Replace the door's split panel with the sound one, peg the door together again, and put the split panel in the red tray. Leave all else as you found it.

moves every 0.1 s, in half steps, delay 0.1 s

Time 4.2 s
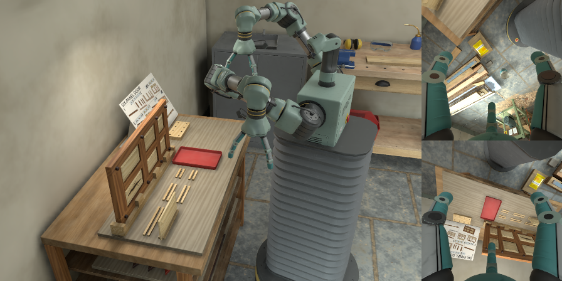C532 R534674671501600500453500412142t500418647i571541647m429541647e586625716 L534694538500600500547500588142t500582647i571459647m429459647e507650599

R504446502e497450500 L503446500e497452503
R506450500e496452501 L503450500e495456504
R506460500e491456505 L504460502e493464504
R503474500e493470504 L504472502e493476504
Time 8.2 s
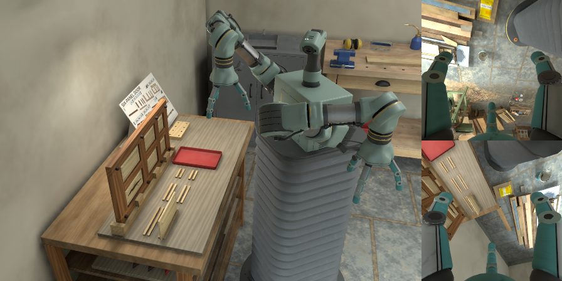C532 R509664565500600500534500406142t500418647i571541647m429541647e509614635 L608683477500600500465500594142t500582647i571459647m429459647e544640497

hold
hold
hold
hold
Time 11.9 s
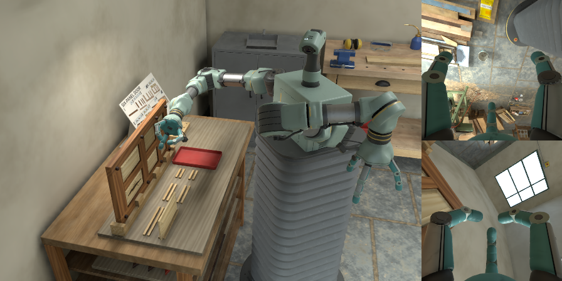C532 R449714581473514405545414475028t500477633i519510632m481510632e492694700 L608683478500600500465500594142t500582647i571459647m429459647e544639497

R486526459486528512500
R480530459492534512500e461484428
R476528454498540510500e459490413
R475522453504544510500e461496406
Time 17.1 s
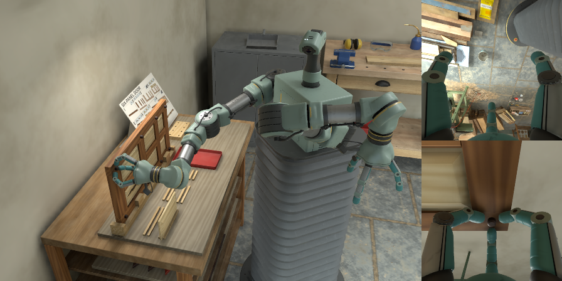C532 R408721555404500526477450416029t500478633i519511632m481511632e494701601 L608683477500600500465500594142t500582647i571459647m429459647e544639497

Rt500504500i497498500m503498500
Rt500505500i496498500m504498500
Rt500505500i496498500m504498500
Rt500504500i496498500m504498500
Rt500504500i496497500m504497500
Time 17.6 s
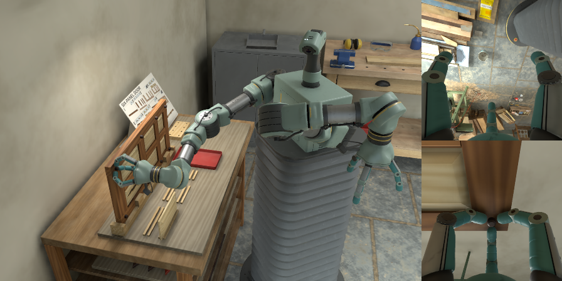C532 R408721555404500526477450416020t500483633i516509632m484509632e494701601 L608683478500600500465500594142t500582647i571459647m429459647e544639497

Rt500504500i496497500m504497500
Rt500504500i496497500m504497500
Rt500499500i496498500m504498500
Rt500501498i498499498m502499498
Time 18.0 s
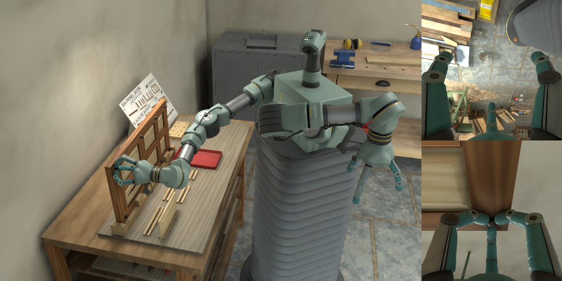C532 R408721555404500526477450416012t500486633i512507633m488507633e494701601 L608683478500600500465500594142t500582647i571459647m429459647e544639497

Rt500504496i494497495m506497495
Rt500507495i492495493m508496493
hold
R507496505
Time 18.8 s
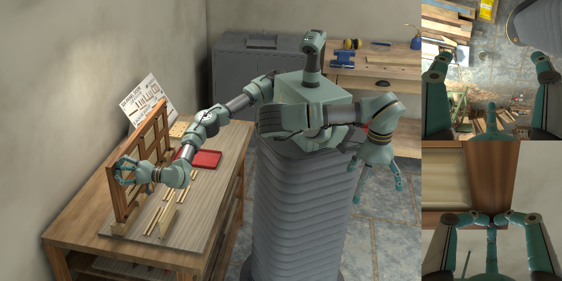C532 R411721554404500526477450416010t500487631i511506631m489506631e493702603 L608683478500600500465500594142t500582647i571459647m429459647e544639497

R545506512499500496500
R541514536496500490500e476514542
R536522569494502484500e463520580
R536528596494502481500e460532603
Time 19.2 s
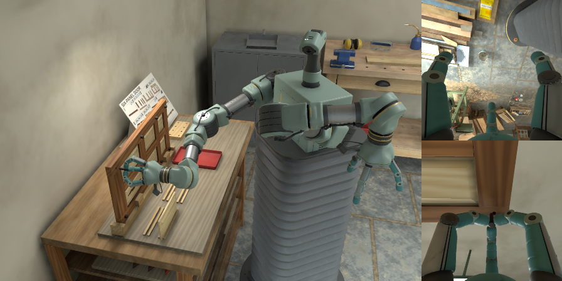C532 R418723556404504526475450417010t500487631i511506631m489506631e490705610 L608683477500600500465500594142t500582647i571459647m429459647e544639497

R537532616494500481500e463544625
R537530629494500481500e471548631
R539530633494500481500e482550632 L503498503
R537530635494502481500e491544630
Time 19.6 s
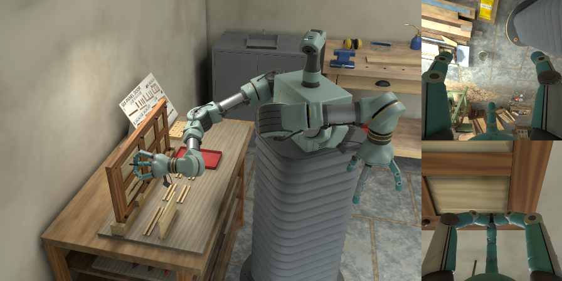C532 R424729575405516525470450419010t500487631i511506631m489506631e484713633 L608683478500600500465500594142t500582647i571459647m429459647e544639497

R537530632494502481500
R536532633496502480500
R536532633496502480500
R536534633496502480500e518520627
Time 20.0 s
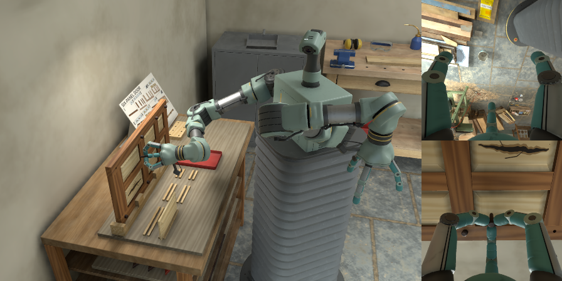C532 R430734597407528525464452420010t500487631i511506631m489506631e485720655 L608683477500600500465500594142t500582647i571459647m429459647e544639497

R536534633494502481500e521506628
R536532633494500481500e523492631
R537532632496500480500e529482631
R536530630496500480500e533470630
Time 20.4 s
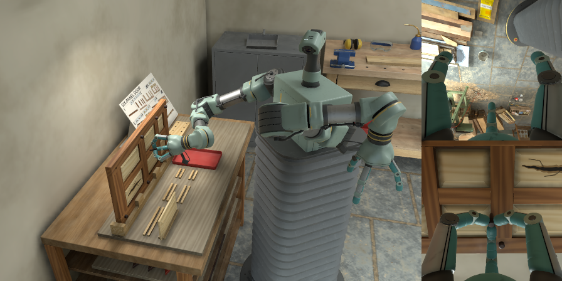C532 R436741619411539524459453422010t500487631i511506631m489506631e490720678 L608683478500600500465500594142t500582647i571459647m429459647e544640497

R536532630496502480500e538460626
R536532630494502478500
R536532630494502478500
R536532630494500478500
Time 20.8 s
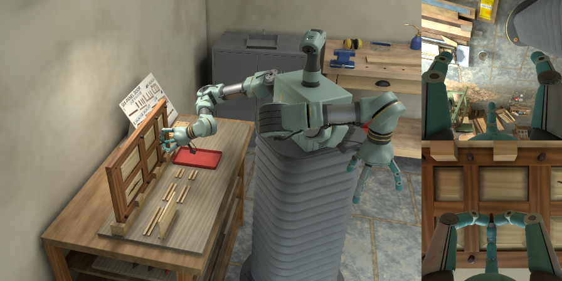C532 R442747641416550523453456423010t500487631i511506631m489506631e498713700 L608683478500600500465500594142t500582647i571459647m429459647e544640497

R536532630494500481500
R537532629494500481500
R537530629494500481500
R537530629494500478500
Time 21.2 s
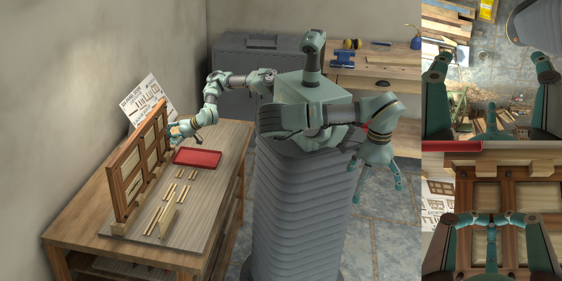C532 R449753663423560521448459425010t500487631i511506631m489506631e511702719 L608683478500600500465500594142t500582647i571459647m429459647e544640497

R535530629494500478500
R535532629494500478500
R528534627492498472500
R520534621491500465500
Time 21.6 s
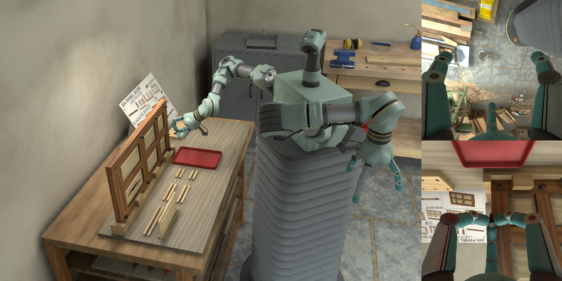C532 R455759684431570519443464426010t500487631i511506631m489506631e527689732 L608683478500600500465500594142t500582647i571459647m429459647e544640497

R508532607489500459500t500505498m507495496
R498530592489500457500
R489528579488500455500
R484526567488500455500
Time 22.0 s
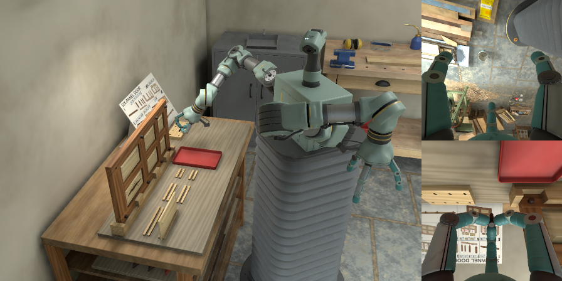C532 R457766703449585515436474428010t500487632i511506631m489506632e533683735 L608683478500600500465500594142t500582647i571459647m429459647e544640497

R482524558486500454500
R480524554486498454500
R482524553486498456500
R482526550487498458500
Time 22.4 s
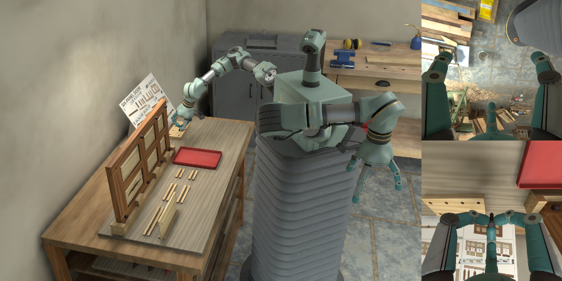C532 R454771713474596508430487430010t500487632i511506631m489506632e528687733 L608683478500600500465500594142t500582647i571459647m429459647e544640497

R487530543489500462500
R488534535491500468500
R493536525493500477500
R496534517497500484500
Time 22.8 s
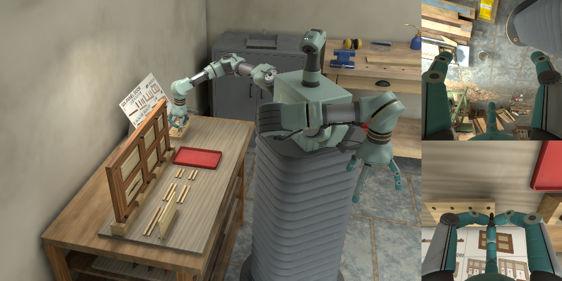C532 R451777721495600501429497430010t500487632i511506631m489506632e519694727 L608683478500600500465500594142t500582647i571459647m429459647e544640497

R501522510
hold
hold
R503498497500500500500
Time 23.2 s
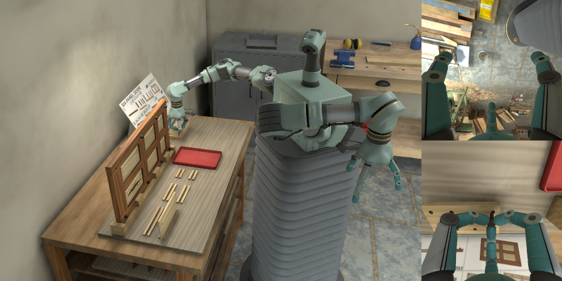C532 R451781723500600500429500430010t500487632i511506631m489506632e517696725 L608683478500600500465500594142t500582647i571459647m429459647e544640497

Re493496495
R502496499
hold
hold
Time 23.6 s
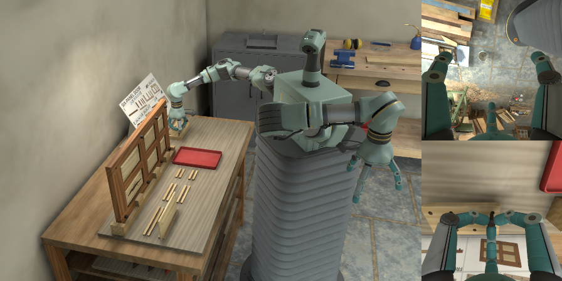C532 R451781722500600499429500430010t500487632i511506631m489506632e517696725 L608683478500600500465500594142t500582647i571459647m429459647e544640497

hold
R503498497
R500502497
R499506496
R500508497
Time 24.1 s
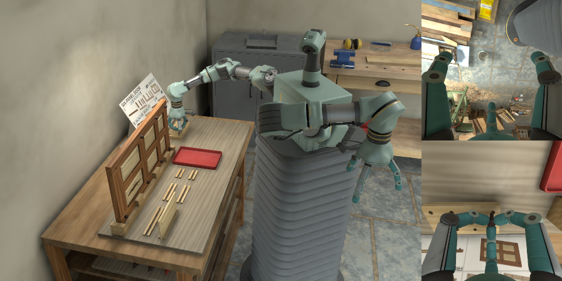C532 R451782722500600500429500430010t500487632i511506631m489506632e516696725 L608683478500600500465500594142t500582647i571459647m429459647e544640497

R502510496
R503510497
R503512500
R503512500
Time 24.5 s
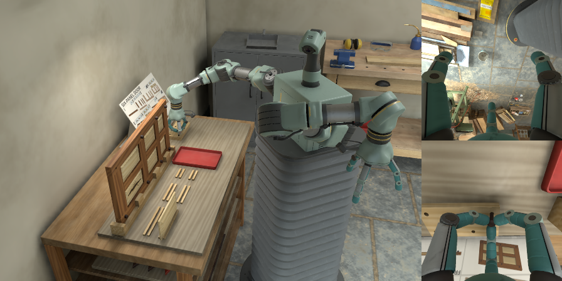C532 R451784722500600499429500430010t500487632i511506631m489506632e516697724 L608683478500600500465500594142t500582647i571459647m429459647e544640497

R503512500
R503508497
R503504497
hold
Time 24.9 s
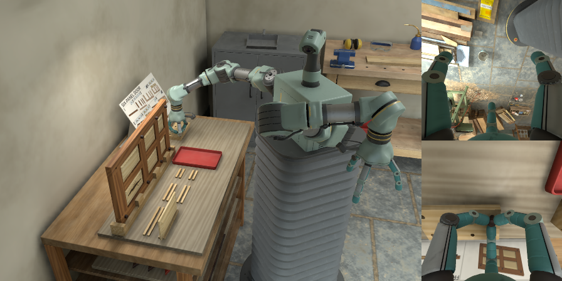C532 R451786722500600499429500430010t500487632i511506631m489506632e515698724 L608683478500600500465500594142t500582647i571459647m429459647e544640497

hold
hold
Rt500506496i494495496m507495494
hold
R502496496
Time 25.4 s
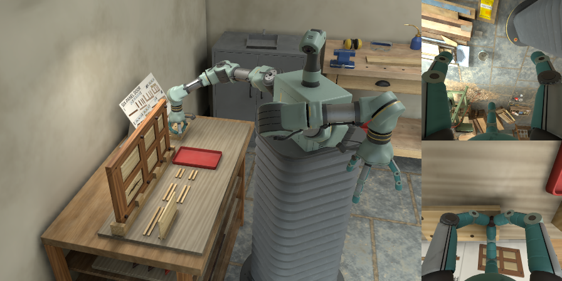C532 R451787722500600500429500430010t500487632i511506632m489505632e515698724 L608683478500600500465500594142t500582647i571459647m429459647e544640497

R502496493
hold
hold
hold
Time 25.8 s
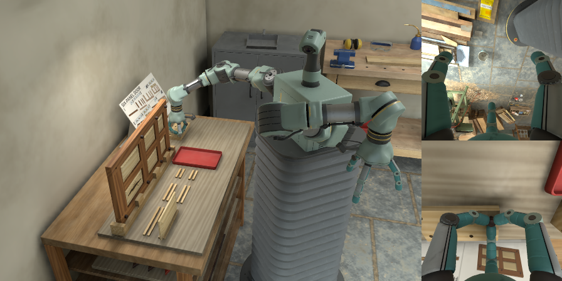C532 R451787722500600500429500430010t500487632i512505632m489505632e515698724 L608683478500600500465500594142t500582647i571459647m429459647e544640497

Rt500504498i496497497m504497497
Rt500501500i499499500m501499500
Rt500499500i501501500m499501500
Rt500497500i502501500m498501500
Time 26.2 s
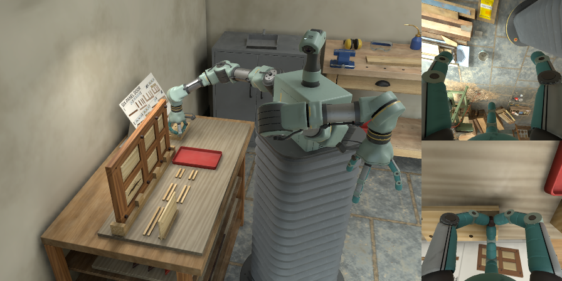C532 R451786721500600500429500430012t500486633i512506633m488506632e515698724 L608683478500600500465500594142t500582647i571459647m429459647e544640497

Rt500496499i503502499m497502499
Rt500494500i506503500m494503500
Rt500494500i505504500m494504500
Rm496503501
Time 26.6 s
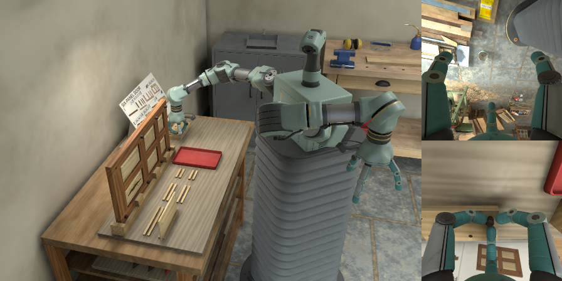C532 R451786721500600499429500430023t500480632i517509632m483509632e515698724 L608683478500600500465500594142t500582647i571459647m429459647e544640497

hold
hold
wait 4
R502490499
R502472499
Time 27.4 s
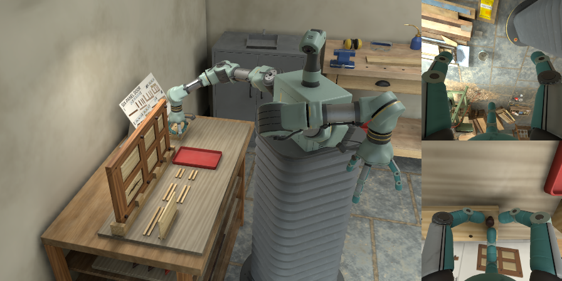C532 R451786721500600500429500430027t500478632i518511632m481510632e515698724 L608683478500600500465500594142t500582647i571459647m429459647e544640497

R503450495501500504500
R509428487503500513500
R516422473507500523500
R523432459510500533500
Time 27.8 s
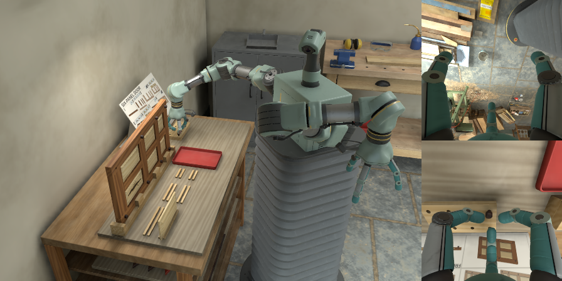C532 R451777720494600502429497430027t500478632i518511632m481510632e520692728 L608683478500600500465500594142t500582647i571459647m429459647e544640497

R525448447513500542500
R526460441512500545500
R526466438511498546500
R524468437511498546500
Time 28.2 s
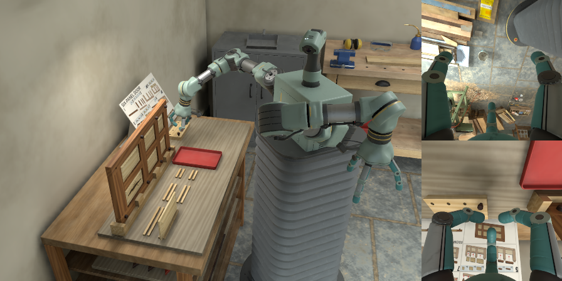C532 R454769711470595510431485429027t500478632i518511632m481510632e530685734 L608683478500600500465500594142t500582647i571459647m429459647e544640497

R523466435509498547500
R519464430509500547500
R515462423511500549500
R508456411511500549500
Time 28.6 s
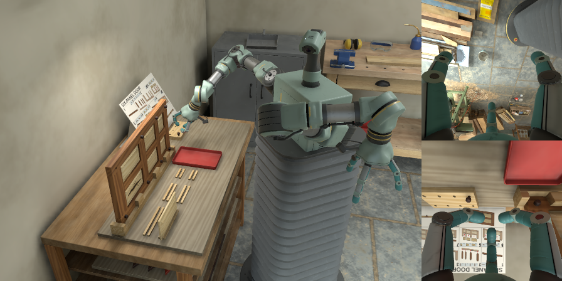C532 R457764700446583515437472427027t500478632i519511632m481510632e533683735 L608683478500600500465500594142t500582647i571459647m429459647e544640497

R499450398511500546500
R486444386510500542500
R476442378510500539500
R472442376507500536500e409576428
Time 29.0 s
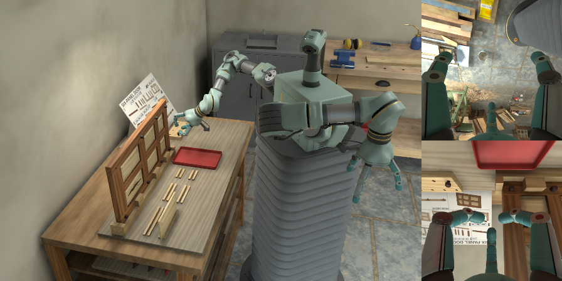C532 R454755682427566520446463425027t500478632i519511632m481510632e523692730 L608683478500600500465500594142t500582647i571459647m429459647e544640497

R469442376509500535500e405576418
R469440376509500535500
R469442376509500535500
R471442375508500533500
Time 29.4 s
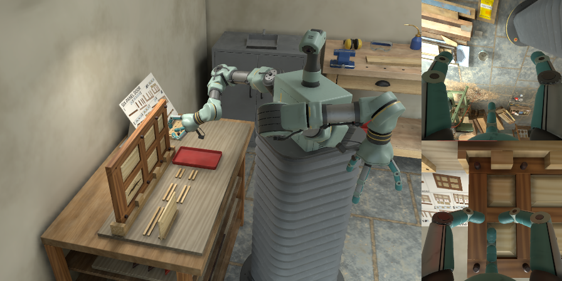C532 R448746661416549523454456423027t500478632i519511632m481510632e508705716 L608683478500600500465500594142t500582647i571459647m429459647e544640497

R471442375508502533500
R469442376509502532500e434568369
R471442377510500533500e443558367
R471442377510500533500e450544369
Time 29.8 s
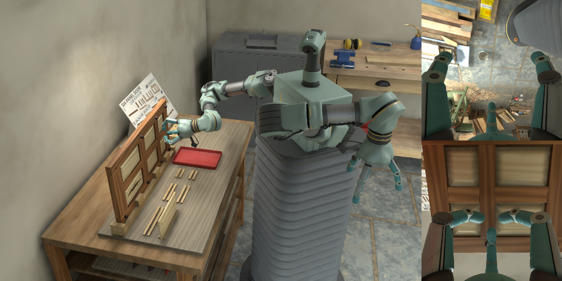C532 R442736640409532525462452421027t500478632i519511632m481510632e496717695 L608683478500600500465500594142t500582647i571459647m429459647e544639497

R472444379509500535500e456532369
R473444380508500533500e460516374
R473448389508500530500
R473454407507500526500
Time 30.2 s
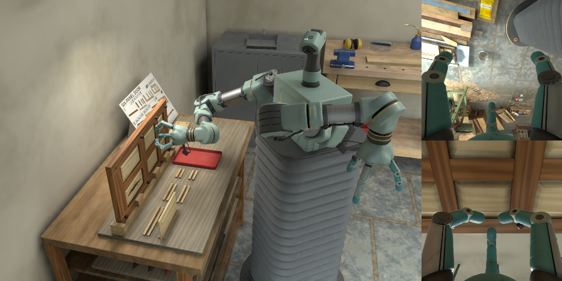C532 R436727619404513527471450418027t500478632i519511632m481510632e489722674 L608683478500600500465500594142t500582647i571459647m429459647e544640497

R473460429506500522500
R477470452504498517500
R483478468502498511500
hold
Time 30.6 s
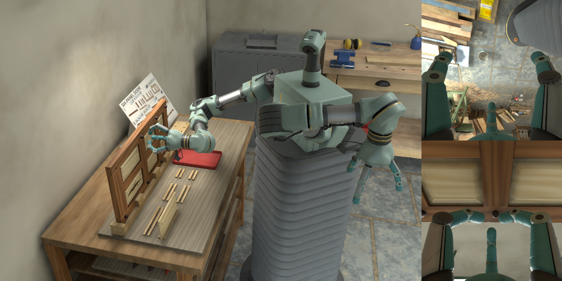C532 R431721609404501527476450417027t500478632i519511632m481510632e486719663 L608683477500600500465500594142t500582647i571459647m429459647e544639497

hold
R501496502501500502500
hold
hold
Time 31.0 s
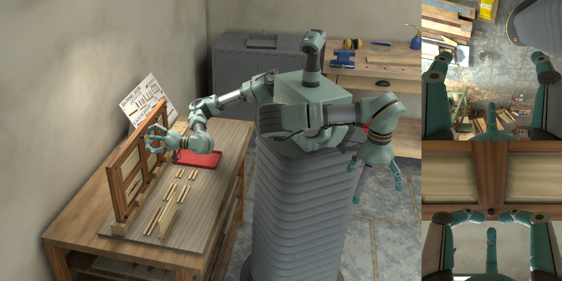C532 R431720608404500527477450416027t500478632i519511632m481510632e485719662 L608683478500600500465500594142t500582647i571459647m429459647e544639497

hold
hold
hold
R502500506
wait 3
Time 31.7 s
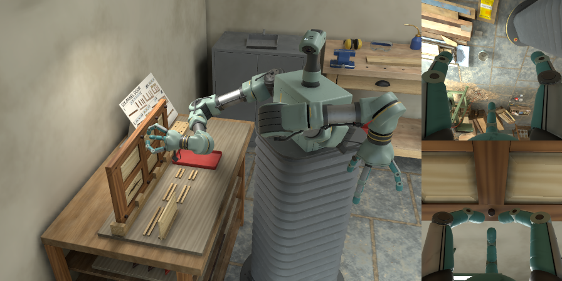C532 R431721608404500527477450416027t500478632i519511632m481510632e486719663 L608683478500600500465500594142t500582647i571459647m429459647e544639497

R500498503
R488498505
R478498508
R472498511e485464505
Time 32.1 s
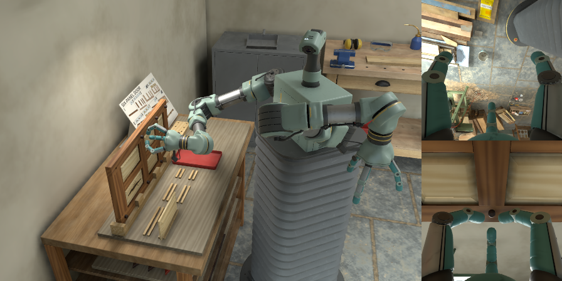C532 R429721609404500527477450416027t500478632i519511632m481510632e485717663 L608683478500600500465500594142t500582647i571459647m429459647e544639497

R471498512
R472496511
R477498510
R487498506
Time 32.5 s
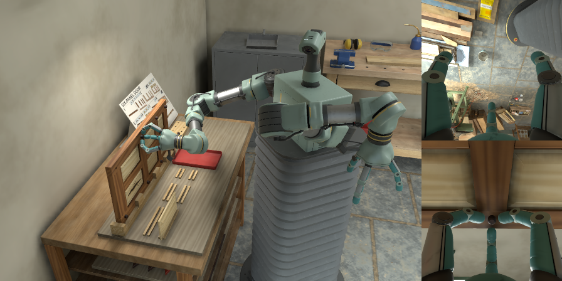C532 R424721610404499527477450416027t500478632i519511632m481510632e483712664 L608683478500600500465500594142t500582647i571459647m429459647e544639497

hold
R500496503
hold
hold
Rt500506500i496498500m504498500
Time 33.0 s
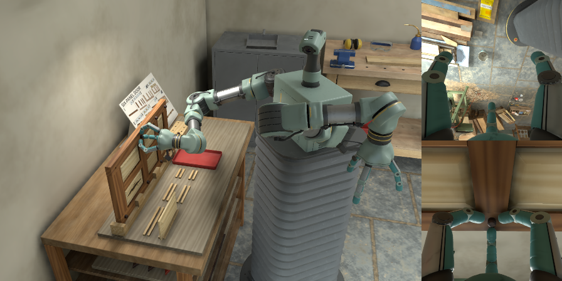C532 R423721610404500527477450416027t500478632i518511632m481510632e483711664 L608683478500600500465500594142t500582647i571459647m429459647e544639497

hold
Rm504498500
Rt500504500i496498500m504498500
Rm504498500
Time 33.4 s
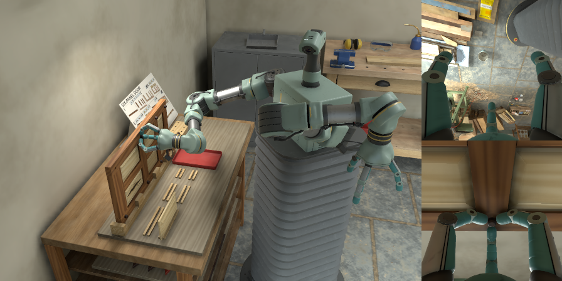C532 R423721610404500527477450416017t500484632i515509632m486508632e483711664 L608683478500600500465500594142t500582647i571459647m429459647e544639497

Rt500503500i496498500m504498500
Rt500504500i496498500m504498500
Rt500499500i500499500m501500500
Rt500501498i497498497m504498497
